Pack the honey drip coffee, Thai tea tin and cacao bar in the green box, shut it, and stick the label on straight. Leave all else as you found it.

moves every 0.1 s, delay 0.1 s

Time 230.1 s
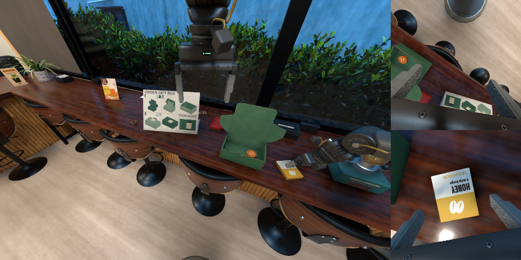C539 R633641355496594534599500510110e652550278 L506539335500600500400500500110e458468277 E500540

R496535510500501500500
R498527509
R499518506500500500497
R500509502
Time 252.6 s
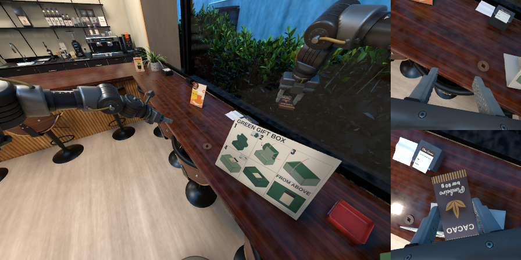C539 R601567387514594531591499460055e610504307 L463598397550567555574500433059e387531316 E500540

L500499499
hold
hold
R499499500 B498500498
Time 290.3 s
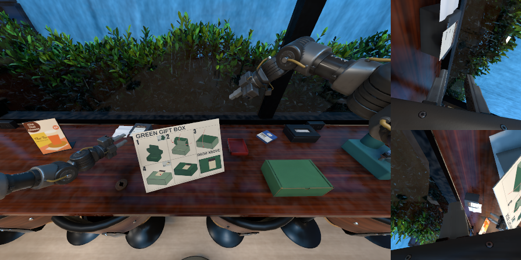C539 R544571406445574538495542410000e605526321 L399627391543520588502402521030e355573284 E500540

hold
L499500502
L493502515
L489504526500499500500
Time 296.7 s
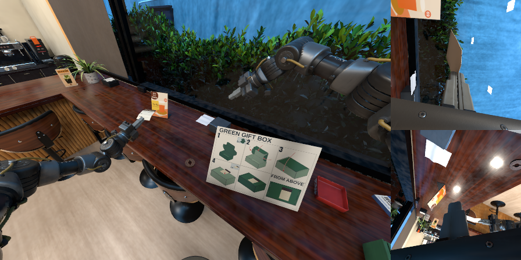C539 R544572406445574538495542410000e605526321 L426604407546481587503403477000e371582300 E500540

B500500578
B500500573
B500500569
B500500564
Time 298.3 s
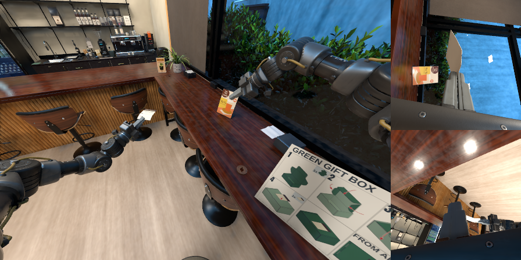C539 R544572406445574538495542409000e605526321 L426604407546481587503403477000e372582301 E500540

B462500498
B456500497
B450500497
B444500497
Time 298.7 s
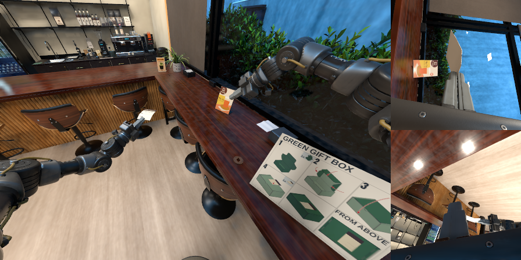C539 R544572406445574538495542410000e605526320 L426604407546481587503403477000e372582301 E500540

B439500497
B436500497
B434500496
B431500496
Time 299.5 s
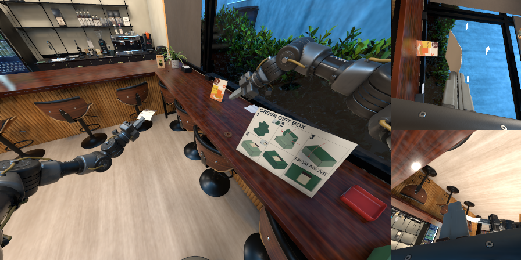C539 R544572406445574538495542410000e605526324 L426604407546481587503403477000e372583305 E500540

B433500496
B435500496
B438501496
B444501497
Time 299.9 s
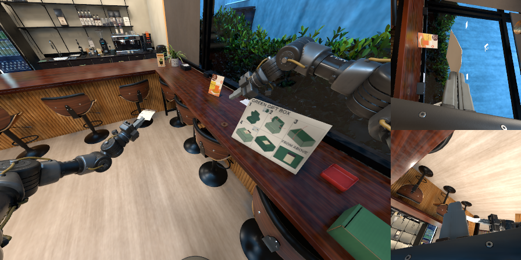C539 R544571406445574538495543410000e605526321 L426604407546481587503403477000e372583301 E500540

B449500499
B455500500
B461500498
B468500498
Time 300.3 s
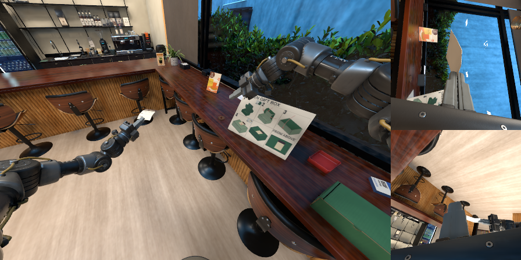C539 R544571406445574538495543410000e605527324 L426604408546481587503403477000e372583304 E500540

B475500499
B482500499
B491500499
B497500498
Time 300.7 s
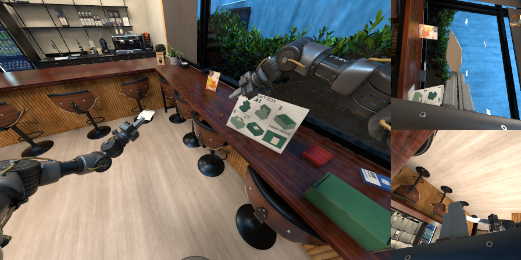C539 R544571406445574538495543410000e605527322 L426604408546481587503403477000e372583302 E500540

B500500492
B500500482
B500500471
R504499497 L504498498 B500500461
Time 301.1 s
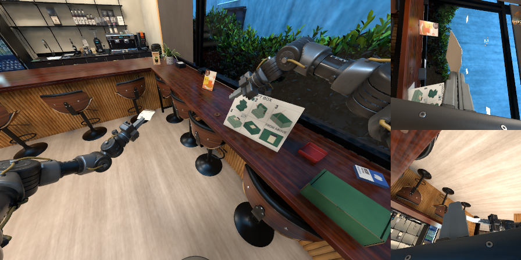C539 R545572406445574538495542410000e606526320 L426604407546481587503403477000e373582300 E500540

R505499497 B499500452
L503499500 B499500445
B499500438
R500500500 L500500501 B499500431
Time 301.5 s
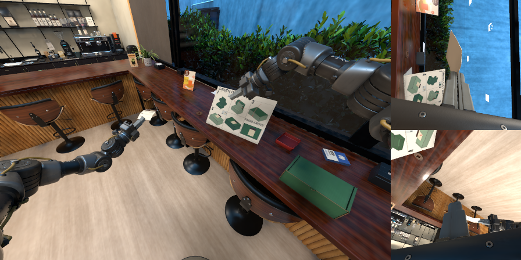C539 R545572406445574538495542410000e603526323 L427604407546481586503403477000e370583298 E500540

L501500500500501500500 B498500426
B498500423
B499500421
B499500421
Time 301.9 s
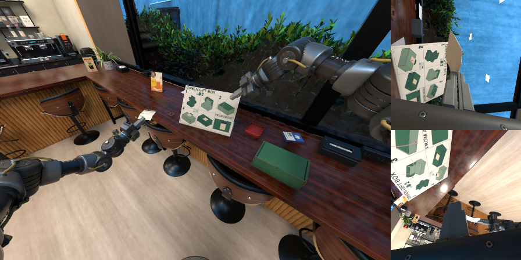C539 R545572406445574538495542410000e603526323 L427604408547481586503403477000e370583297 E500540

R500499500 B498500421
L499500500 B498500422
B499500425
L500499499 B499500430
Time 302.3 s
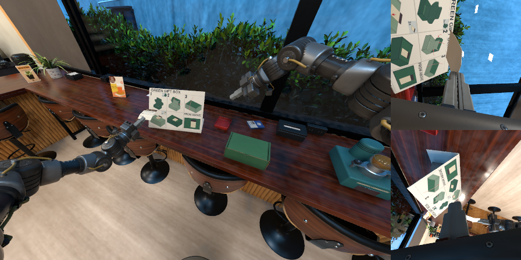C539 R545572406445574538495542410000e606526320 L427604408547481586503403477000e372583301 E500540

B499500435
B499500442
R498500499 L498500499 B499500451
B499500459
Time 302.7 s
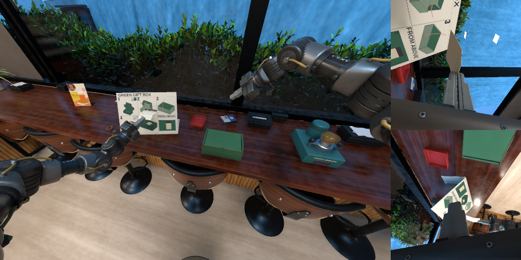C539 R545572406444574538495542410000e605526320 L427604408547481586503403477000e372583301 E500540

B499500469
R498499500 L498500499 B499500478
R498500501 L498500499 B500500488
R497500501 L497500499500499500500
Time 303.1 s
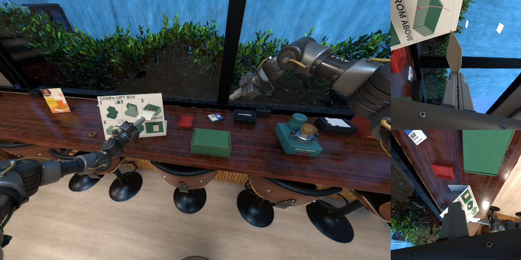C539 R545572406445574538495542410000e605526321 L427604408547481586503403477000e371583301 E500540

hold
L499500500
hold
hold
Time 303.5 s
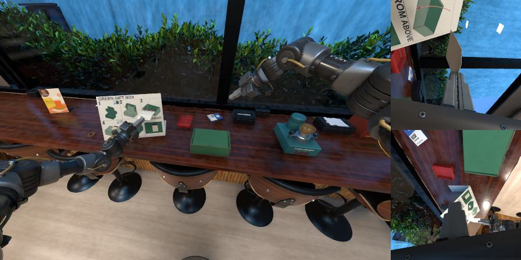C539 R544572406445574538495542410000e605526320 L426604407546481587503403477000e372582301 E500540

hold
hold
hold
hold
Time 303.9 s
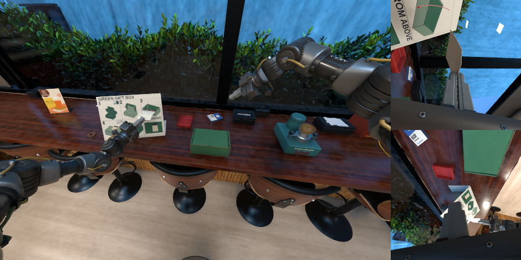C539 R544572406445574538495542410000e605526321 L426604407546481587503403477000e372582301 E500540

R499524499500501500500 L525505497495500499500
R498548499500502500500 L551510494490500499500
R500560500500502500500 L563512494487500499500e515497515
R500560500500502500500 L564512494486500500500e518495518
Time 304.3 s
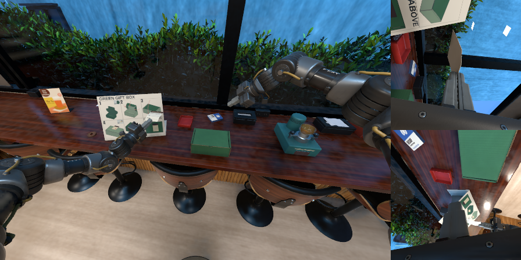C539 R544584406446574539493542410000e608533322 L440607406546488588502401486000e374583303 E500540

R499559500500503500500 L562512494485500500500e521495520
R496557499 L559511494485500500500e525496521
R496551498500502500500 L558510493486499500500e529495522
R497544498500502500500 L559509493488499500500
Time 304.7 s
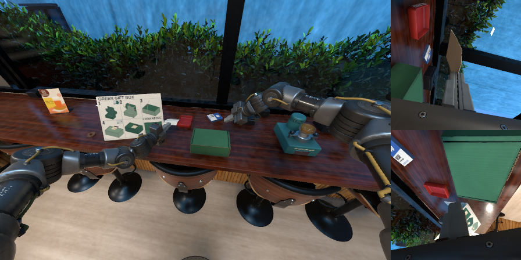C539 R543610406447575540491542410000e609548323 L466612404546508589501400508000e383581311 E500540

R500527499 L561509492490500501500
L561508493493500501500
L560508492496500501500e545508516
L558508490e548509514
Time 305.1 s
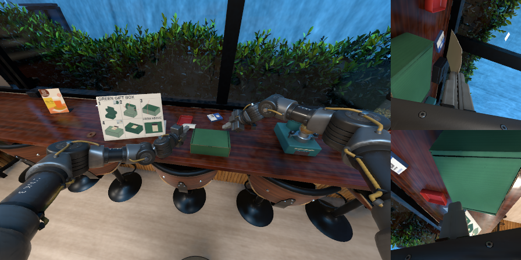C539 R542619405447575541489542410000e608555323 L489615401545519587502402520000e399582320 E500540

L553508491e546510510
L548508492
L543509494
L536512496
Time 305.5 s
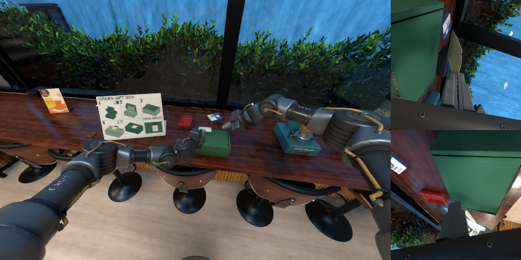C539 R542619405448575541489542410000e608555323 L513619398545520587502402521000e419587324 E500540

L532516498
L526516499501500500500
L515511499
hold
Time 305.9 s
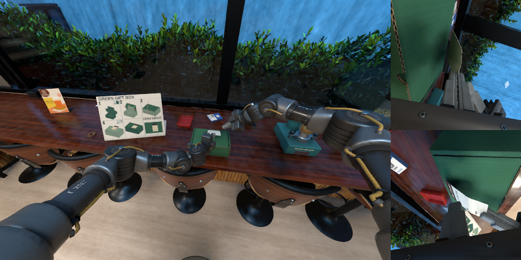C539 R542619405448575541489542410000e608555323 L528626397545519587502402521000e434592324 E500540

hold
hold
hold
hold
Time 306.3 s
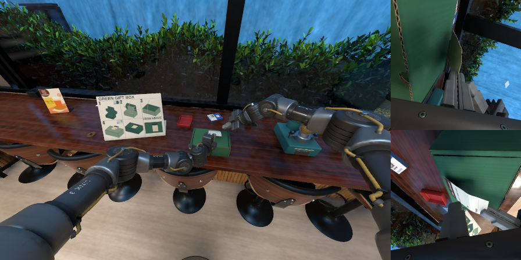C539 R542619405448575541489542410000e609555323 L529626397545519587502402520000e436593323 E500540

R501500499
hold
hold
hold
R492508506 L497504497
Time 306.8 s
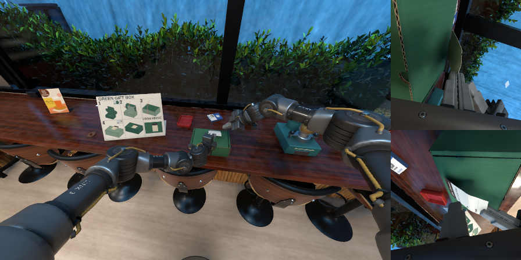C539 R542619405447575541489542410000e608555323 L528626397545519587503402520000e435593323 E500540

R484516513501501501500 L496509494
R480519516 L496511495e499501499
R481518516 L497511496e499501498
R482519514 L499511496500501500500
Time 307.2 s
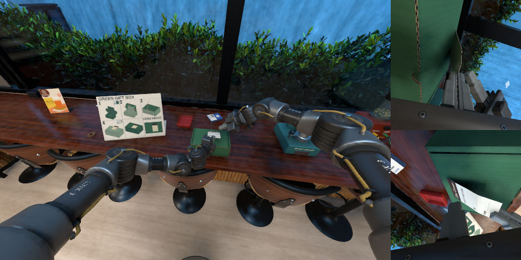C539 R537625410447574542488542410000e601559326 L527629395545519587503402521000e435594323 E500540

R485518512 L500511496
R491516507 L500505498500500500500
R496514504500501500500
R499513501
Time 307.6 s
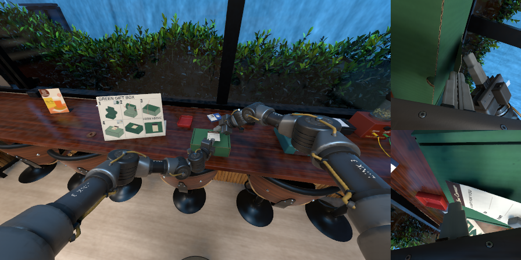C539 R531633415447574542488542410000e591564329 L527633394546519587503402521000e435596322 E500540

R500511500 L500500500500500500514
R501506500
hold
hold
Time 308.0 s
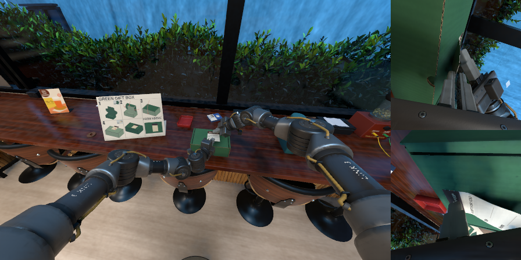C539 R530636415447574542488542410000e588567329 L527633394545520587503402521006e435596322 E500540

hold
hold
L498497485
L496494470
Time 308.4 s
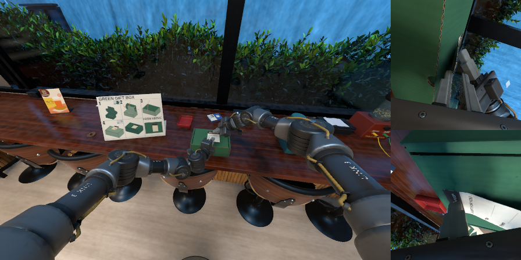C539 R530636415447574542488543410000e589567329 L527633394545519587503402521014e435596322 E500540

L495494460
L495496465498500500500
L500512477493500501500e495503498
L506528491488500502500e500508496
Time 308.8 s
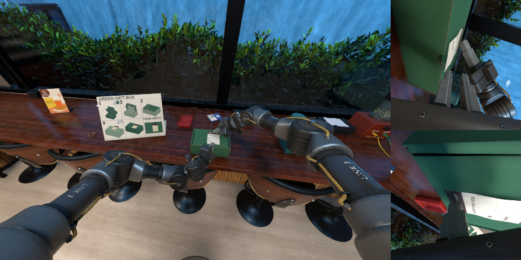C539 R531636416447574542488543410000e589567329 L525631380546521587503402522014e430597321 E500540

L509534501486501502500e502512494
L508531507487501501500e503511494
L504519511492500501500
R500502498 L502507513
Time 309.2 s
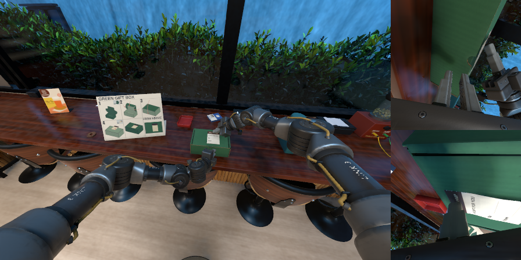C539 R530636415447574542488543410000e589567329 L528644379545537581505408539014e431601319 E500540

R500502493 L501501509499500500500
R499503487
R498503484
R498503483e515498495
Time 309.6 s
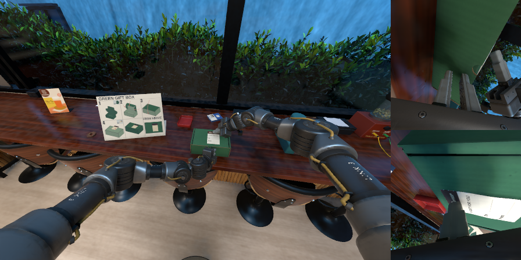C539 R530636413447573543487543411000e592567328 L529645382545540580505409542014e432601319 E500540

R497503483
R497503484
R497503483 L500500501
R498503483
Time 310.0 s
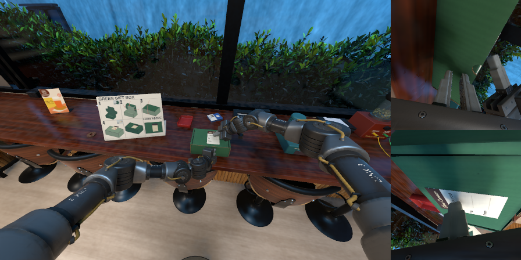C539 R529637407448573543487543411000e598567326 L528646382545540580505409542014e432601319 E500540

R498504483
R498504483
R497504483
R497504482
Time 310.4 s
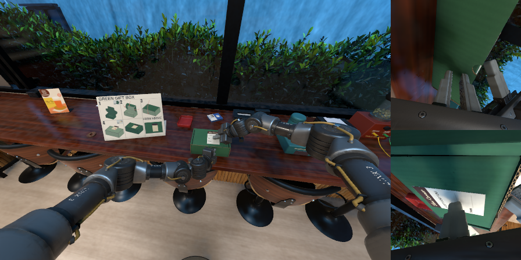C539 R529637401447573543487543411000e603567324 L529646382545540580505409542014e432601319 E500540

R497504482
R497504483
R498503489
R499503494
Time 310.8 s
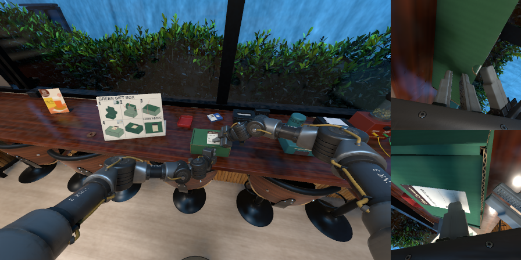C539 R528637394448573543487543411000e607568322 L528646382545540580505409542014e432601319 E500540

hold
hold
R502487498499499500510 L497499488500500500503
R506472496499499500536e509479499 L492497476500500500519
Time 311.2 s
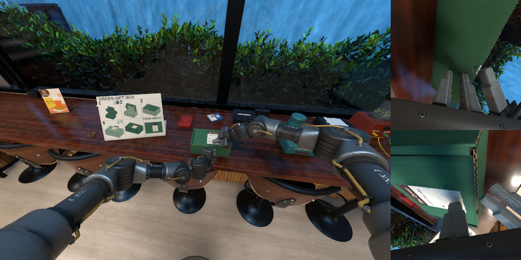C539 R528637393447573543487543411000e607568322 L528646382545540580505409542014e432601319 E500540

R518461495500500500500e519471494 L479489477
R529460490500500499540e528474486 L466479486500501500529
R536459489500500500540e531476483 L458474492
R535463490500500500540 L457472495500500500523
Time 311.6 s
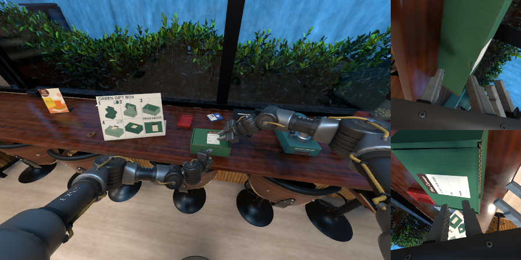C539 R535623391448574542488543410029e615558319 L520641374545540580506409542047e421599319 E500540

R522478494500500500526 L457473495
L460475496
L474484498
L491495500
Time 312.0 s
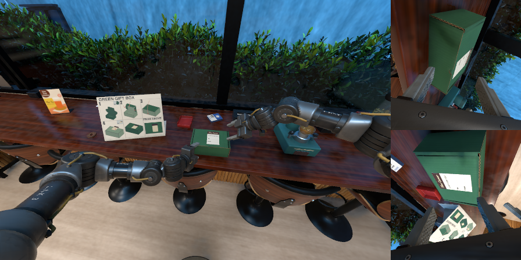C539 R545613388447574543488543411070e623553314 L501630371545540580506409542070e401592317 E500540

R501500500
hold
hold
hold
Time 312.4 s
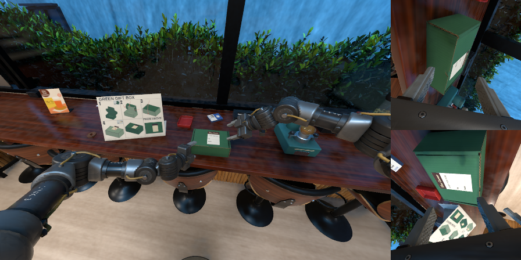C539 R545613388448574543488543410070e623553313 L499629371545540580506410542070e399591316 E500540

L498500500
hold
hold
hold
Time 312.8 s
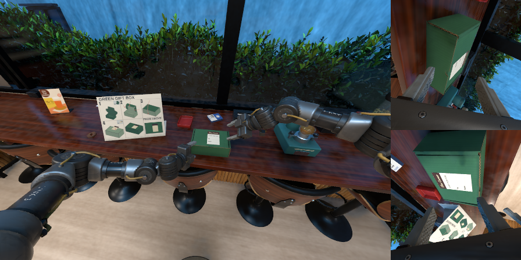C539 R545613388448574543488543410070e624553314 L499629371545540580505409542070e399591316 E500540

hold
hold
hold
hold
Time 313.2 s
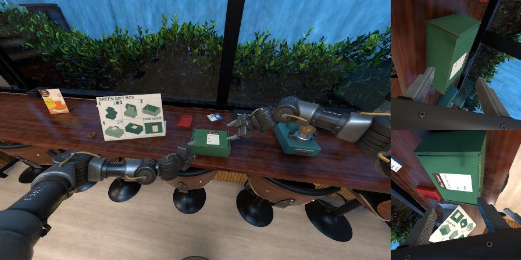C539 R545613388448574543488543410070e623553314 L499629371545540580506409542070e399591316 E500540

hold
hold
hold
hold
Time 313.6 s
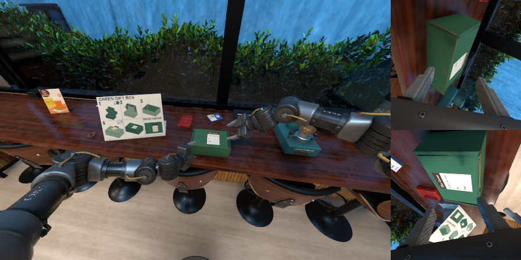C539 R545613388448574543488543410070e623553314 L499629371545540580506409542070e399591316 E500540

done
